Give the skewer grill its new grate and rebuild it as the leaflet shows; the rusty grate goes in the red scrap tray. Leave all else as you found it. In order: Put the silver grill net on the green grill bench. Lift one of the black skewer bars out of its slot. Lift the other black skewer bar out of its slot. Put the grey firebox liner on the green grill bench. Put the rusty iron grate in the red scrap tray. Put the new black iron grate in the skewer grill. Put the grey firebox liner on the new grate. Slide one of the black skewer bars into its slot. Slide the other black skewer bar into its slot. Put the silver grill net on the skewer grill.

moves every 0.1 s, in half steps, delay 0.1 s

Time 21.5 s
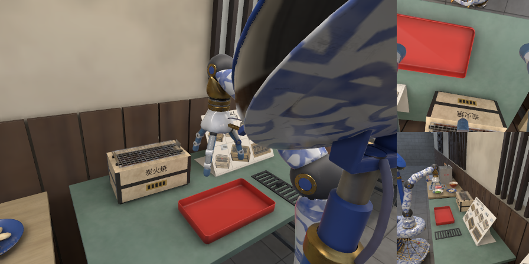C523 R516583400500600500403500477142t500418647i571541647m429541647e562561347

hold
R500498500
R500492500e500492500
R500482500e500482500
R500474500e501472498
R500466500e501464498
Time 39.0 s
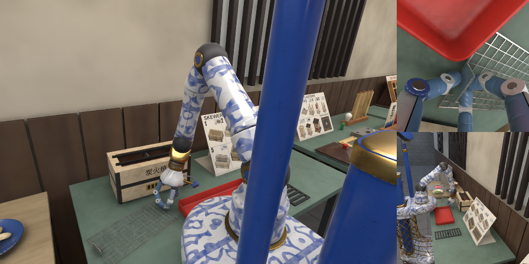C523 R475652427477594474439465429007t500489647i508509642m492509642e510517423

Rt500489499i511504503m489504503
Rt500491500i510503504m490503504
R500500500t500493500i506501503m494501503
Rt500495501i502499502m498499502
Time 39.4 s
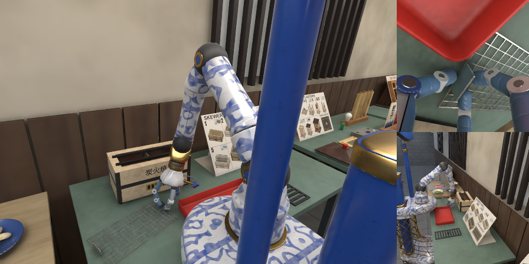C523 R475652427477594474439465429024t500481646i517512644m483512645e510517423

Rt500495501i499498501m501498501
R500498500
R498486500
R498472498
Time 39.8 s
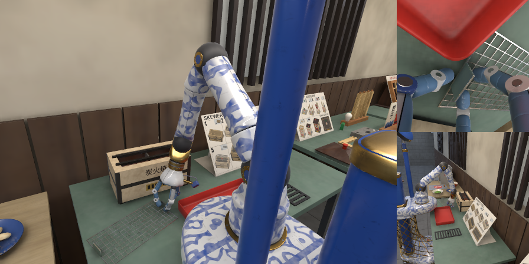C523 R475651427477594474439465429027t500478646i518511646m482511647e510517422

R498450498t500501501
R498434500500504500500t500503500e509454449
R500428500501522496500
R498432500502542492500
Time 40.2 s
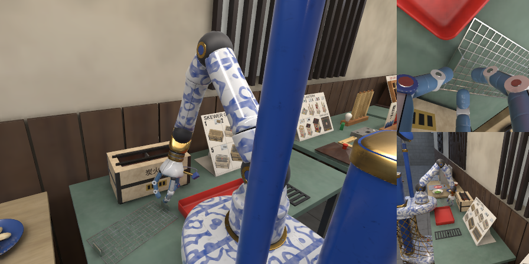C523 R475640427476594475437466430026t500478647i518510646m483510647e511509415

R497430504504554491500t500501500
R494428507504560489500
R492430511502562488500
R486436518504562489500
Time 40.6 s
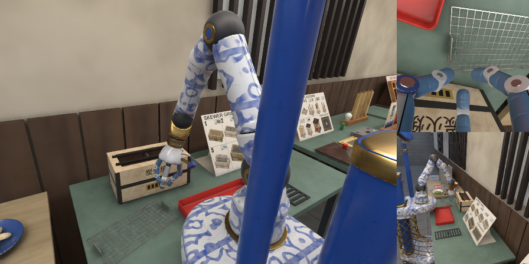C523 R474625428476596488412473461025t500479647i518510646m483510647e515499399

R482442527504562489500
R479448530502564488500
R478456536498564489500
R475464540496564489500
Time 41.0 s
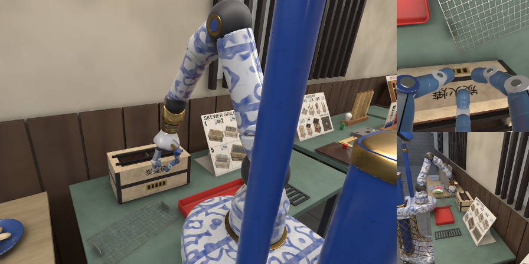C523 R470612435482598500402482510025t500479647i518510646m483510647e516494387

R472470545494564489500
R469474551494564489500e449522500
R466482556494562489500
R463486562494562489500
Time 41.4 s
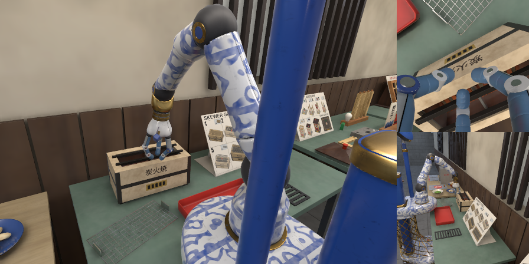C523 R465606445490600502414490550025t500479647i518510646m483510647e509497387

R462492564496560491500
R465496560495554493500
R474496546497540493500
R481498531499528496500
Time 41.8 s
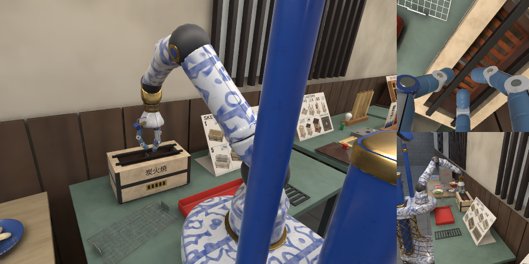C523 R457605458499600500443500582025t500479647i518510646m483510647e494509394

R490498516
hold
hold
hold
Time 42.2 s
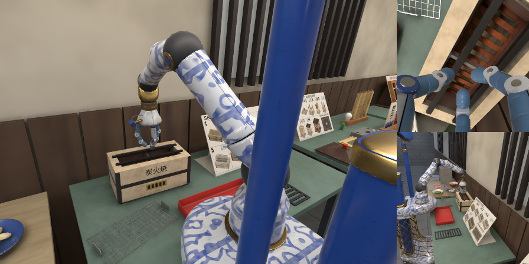C523 R456604461500600500448500586025t500479647i518510646m483510647e492511395

R502518500
R504538501
R502548500500502500500
R500548498
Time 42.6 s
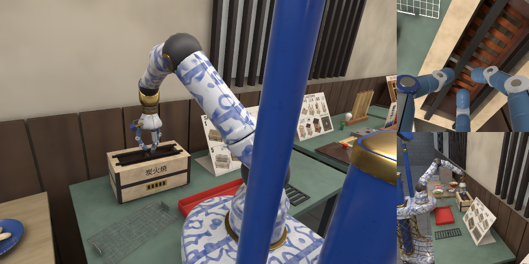C523 R456611461500600500449500586025t500479647i518510646m483510647e491512396

R500540498
R502530500
R502514500
R500504500
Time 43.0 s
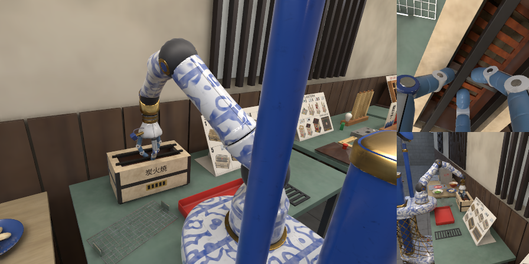C523 R456618461500600500449500586024t500480647i518510646m483510647e489515398

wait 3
Rt500502500i498499500m502498500
Rt500504500i496498500m504497500
Rt500505500m504497500
Rt500499500i496498500m505497500
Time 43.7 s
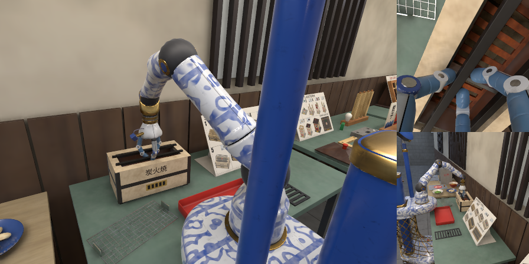C523 R456618461500600500449500586021t500482647i516510647m484509647e489515398

Rt500499500i496497500m505497500
Ri496497500m505497500
Ri495497500m506496499
Ri500500499m506496499
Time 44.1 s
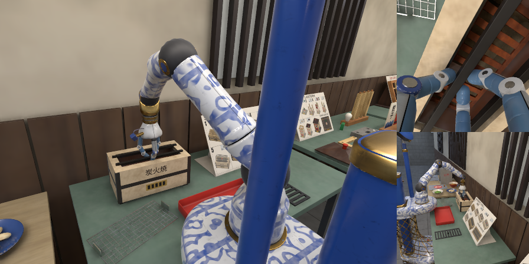C523 R456618461500600500449500586015t500481647i512507647m488507648e489515398

Rm506496499
Rt500502499i499499499
Rt500507497i491494496m508494494
Rt500513494i484490492m514490489
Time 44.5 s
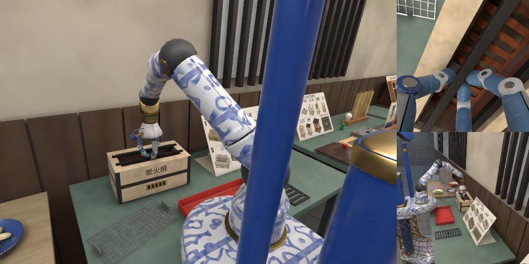C523 R456618461500600500449500586012t500481647i512507646m493506648e489515398

Rt500517492i481489489m518487486
Ri485490490m516488488
Rm515488488
Ri485490489
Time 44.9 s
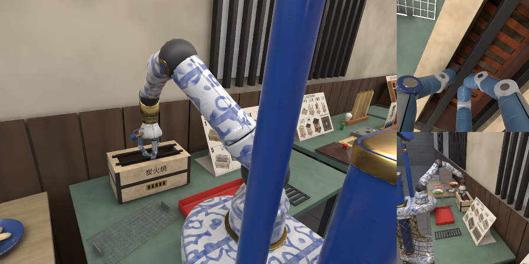C523 R456618461500600500449500586006t500482646i506505645m495505646e489515398

Rm515488489
R500496500
R500486500498500500500
R500474500495500497500e498502500
R502466500493500494500e498502500
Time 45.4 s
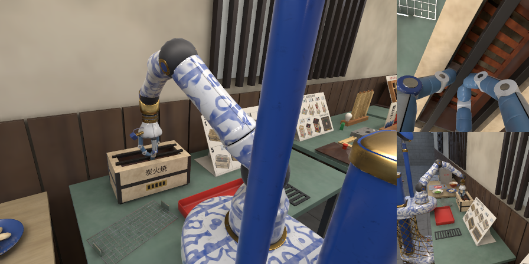C523 R456616461500600499449501586006t500482647i506505645m495505646e489515398

R505470497493500494500
R512486482
R521504466498500500500
R522512462m516489487
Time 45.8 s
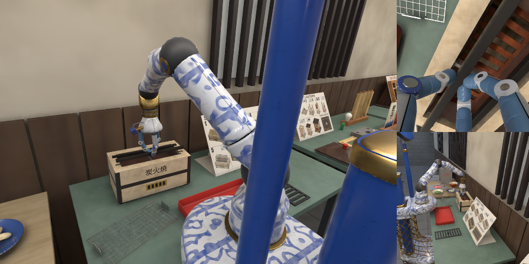C523 R458612458503600495449505586006t500482647i506505645m495505646e490514397

R518510471
R512506484
hold
hold
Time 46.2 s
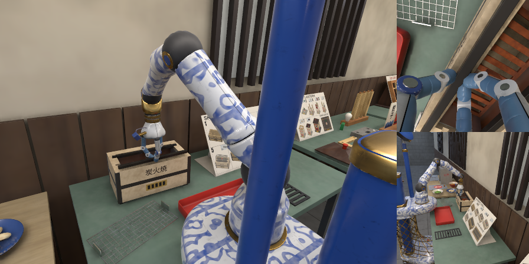C523 R461615453503600495449506586006t500482647i506505645m495505646e492510394

hold
R500504500498500502500
R500510502
R500508502
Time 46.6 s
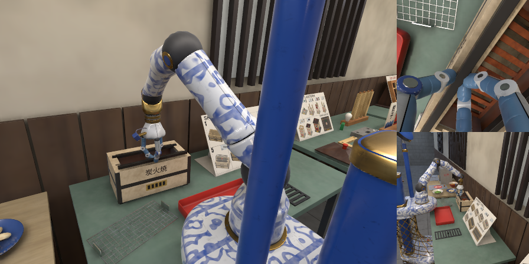C523 R461615453502600494449506586006t500482647i506505645m495505646e492511394

R500502500500500502500
Rm516489488
hold
R500502500t500512494i488492492m512491491
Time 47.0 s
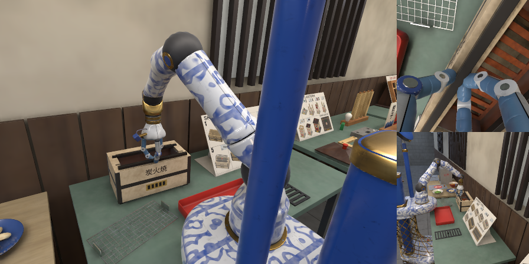C523 R461616453501600494449506586006t500482647i506505645m495505645e492511395

Rt500504499i496497498m504497498
Rt500499500i501500500m499500500
Rt500499500i501501500m499501500
Rt500499499i501501500m498501500
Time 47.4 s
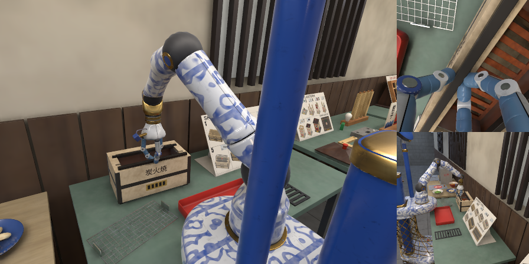C523 R461616453501600494449506586008t500480647i508505645m495505645e492511395

Rt500499499i502501500m497502500
Rt500496499i506503500m493504500
Ri509505501m487506501
Ri510505502m486506502
Rt500501500i510505502m487505502
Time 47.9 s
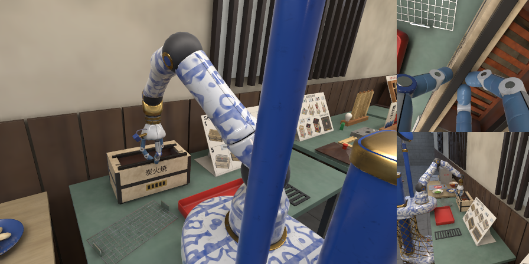C523 R461616453501600494449506586017t500476646i511507645m490508644e492511395

Rt500503500i508504502m489504502
Rt500504500i507503502m491503502
Rm493503503
Rm495502503
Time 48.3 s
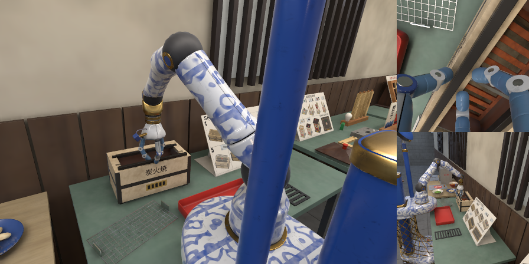C523 R461616453501600494449506586028t500478646i519511646m480511645e492511395

Rm496502503
R500502500i502501502m497502503
R500488500m497502503
R499474504t500501500i500500501m498502502
R493462515i497499499m502499500
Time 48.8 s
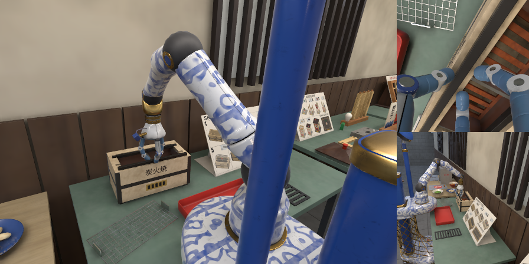C523 R461615453501600494449506586032t500479646i522512648m478512648e492510394

R482458529502500500500i496498498m505498498
R467466550504500501500
R457480567506500501500
R457494571506500501500e469550541
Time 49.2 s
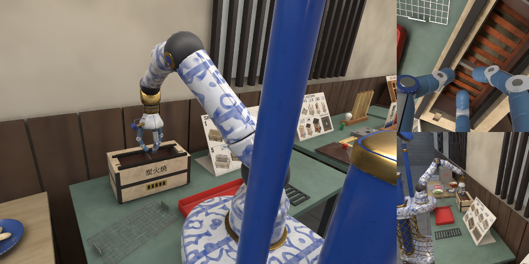C523 R457607459501600496449504586027t500480646i519511647m481511647e492512396

R460506563506498501500i499500500m501499500e471552539
R469510549e481540533
R481510533504500503500e489526522
R491506514
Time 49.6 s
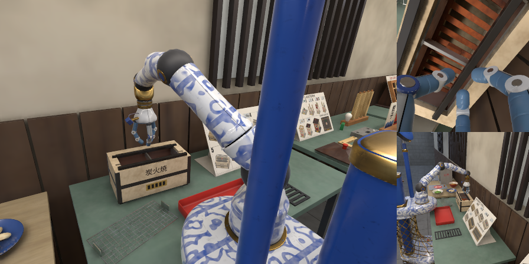C523 R449607473501600499448502586025t500480646i518511646m482510647e486522405

R497502504
hold
hold
R500514502
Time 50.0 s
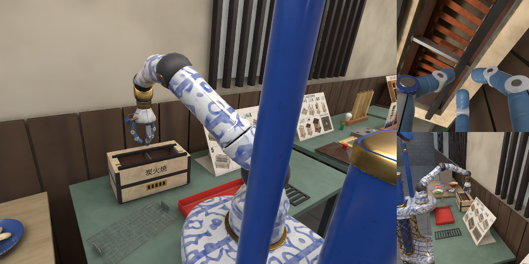C523 R448608475500600500449500586025t500480646i518511646m482510647e486523406

R500526502
R500534502
R502534500
R502530500
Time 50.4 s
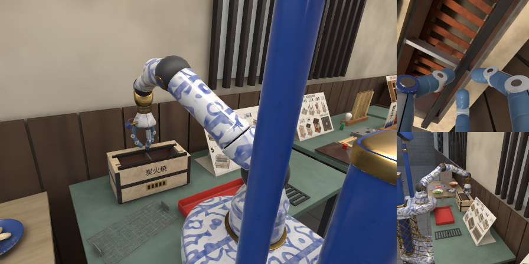C523 R447614475500600500448500586025t500480646i518511646m482510647e485525407

R500524500
R498512500
Rm500501500
R500500500m500502500
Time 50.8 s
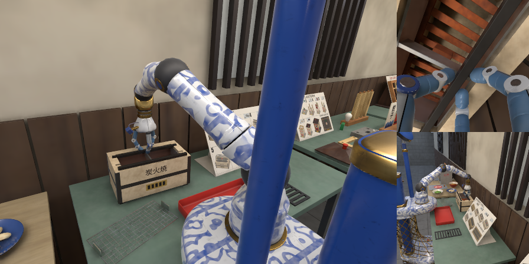C523 R448618475500600500449500586023t500480646i517509646m482509646e484527408

Ri501502501
Rt500502500i499500501m502500500
Rt500505500i497499501m504499500
Ri496499500
Rt500499500i495498500m504498500
Rt500499500i498499500m504498500
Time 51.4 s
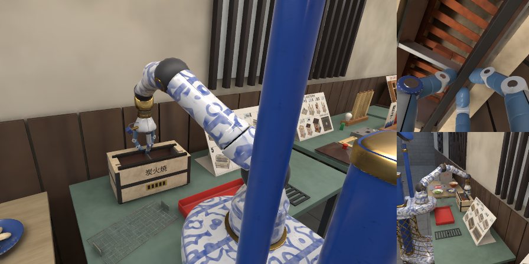C523 R448618475500600500449500586018t500483647i515509647m485509646e484527408

Ri501500500m504497500
Rm504497500
Rm504497500
Rm505497500
Rt500504499i497498499m504497498
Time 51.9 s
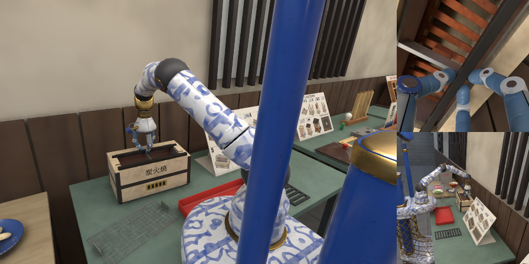C523 R448618475500600500449500586016t500481647i514508646m489507647e484527408

Rt500510496i489494495m510493493
Rt500515493i483490490m516489488
Rt500516492i484490490m515488488
Rt500517491i489491492
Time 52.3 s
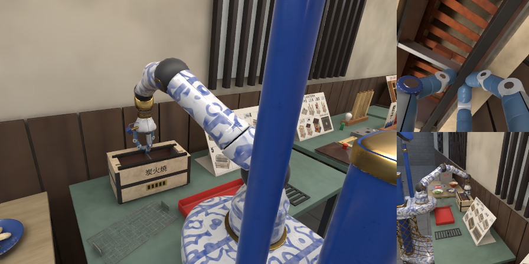C523 R448618475500600500449500586007t500483647i508506644m495506645e484527408

Rt500516492i487491491m514489489
Rm514489490
Ri488491492
R500496500
R500486502498500498500
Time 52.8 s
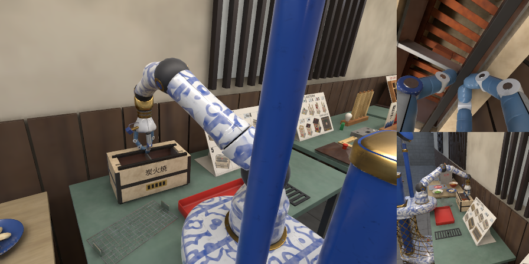C523 R448618475500600500449500586006t500483646i507506644m495506645e484527408

R500474502496502497500
R501468504495502497500
R498468508493502496500
R489484522495502497500
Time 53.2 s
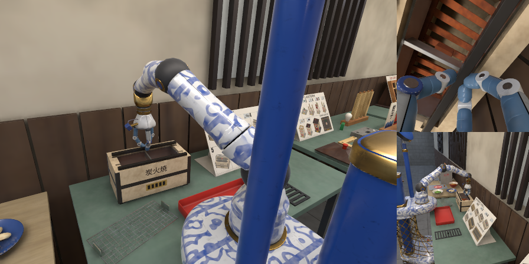C523 R448614475502600497449503586006t500483646i507506644m496506645e485527409

R480504537
R478514536
R482514529
R490506516
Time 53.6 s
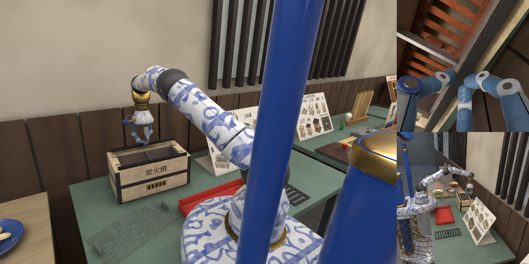C523 R444614482503600494450507586006t500483646i507506644m496506645e484538418

hold
R500498500
hold
hold
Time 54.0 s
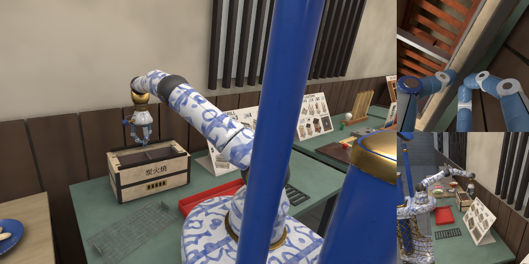C523 R443614484503600495450506587006t500483646i507506644m496506645e484539419

R500504498
R501510496498502502500
R501508496
R502502500500500502500
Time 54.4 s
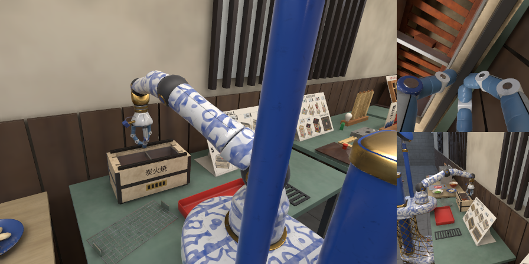C523 R443616483502600494451506587006t500483646i507506644m496506645e484539419

hold
hold
hold
hold
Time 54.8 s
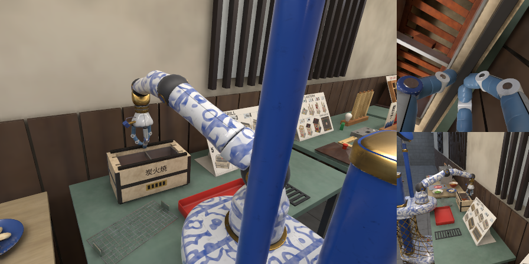C523 R443616483502600494451506587006t500483646i507506644m496506645e484539419

R500500500t500508496i493495496m507494495
Rt500499500i499500500m501500500
Ri501500500m499500500
Rt500498500i501500500m499500500
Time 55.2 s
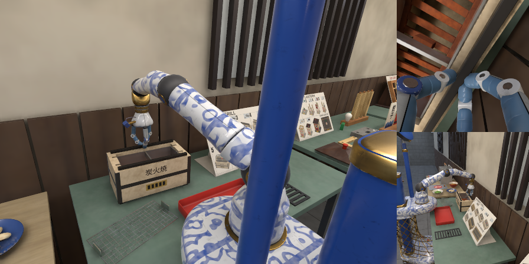C523 R443616483502600494451506587008t500482647i508507645m495507645e484539419

Rt500498500i502501500m498501500
Rt500497500i502501500m497501500
Rt500496500i503501500m496502500
Rt500497500m496501500
Rt500501500m496501500
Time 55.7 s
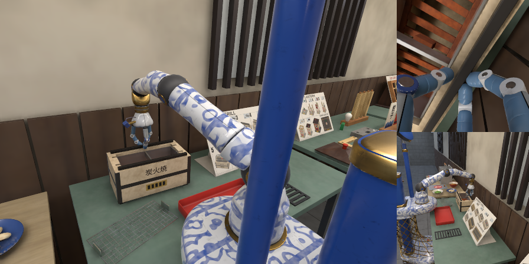C523 R443616483502600494451506587016t500477647i511508645m492508645e484539419

hold
Rm499500500
Rt500501500m501500500
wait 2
R500482498
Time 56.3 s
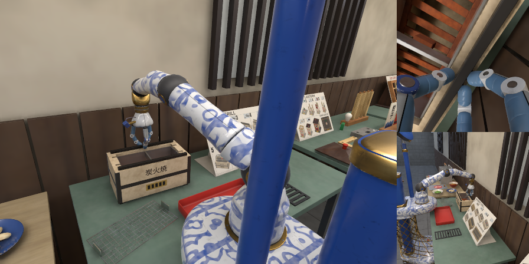C523 R443616483502600494451506587016t500480647i512508645m491509645e484539419

R500466498500498500500i501501500m498501501
R503462495500486500500i503501501m494502501
R506470489500472500500i504502501m493502501
R510476484502456500500i504501501m494501501
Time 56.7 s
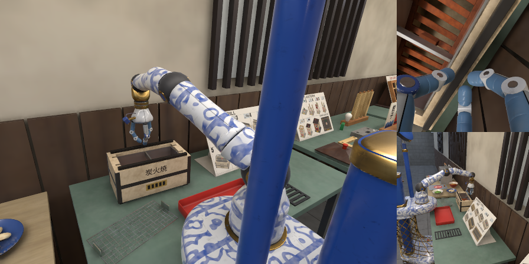C523 R443611483502600494447506585017t500480647i513509645m489509645e485537418

R513482478502444500500i503501501
R513486476502436500500m498500501
R513490478502436500500i502500501e507466475
R513492478502436500500e507468475
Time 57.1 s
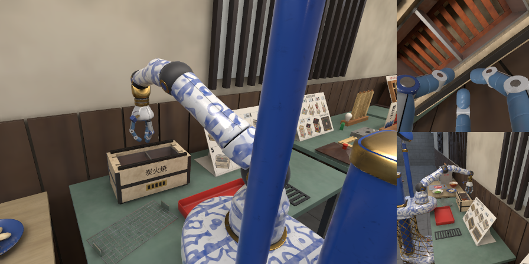C523 R445607479503600497419504558023t500480647i516510646m483510646e487528413

R513494476502438500500
R513498476500438502500
R513500476500438502500
R513504476500436500500
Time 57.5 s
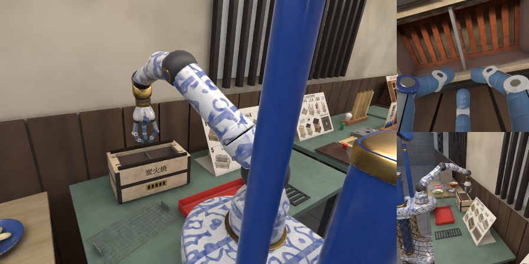C523 R448606474502600499401502515024t500480647i518510647m483510647e490521409

R513506476500436500500
R513508478500440502500
R512508480500448502500
R510506484500458502500
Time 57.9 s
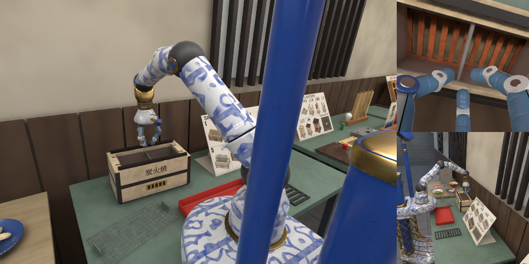C523 R451607469501600500405501469024t500480647i518510647m483510647e494515407

R504504489500472500500
R503502495500486500500
hold
hold
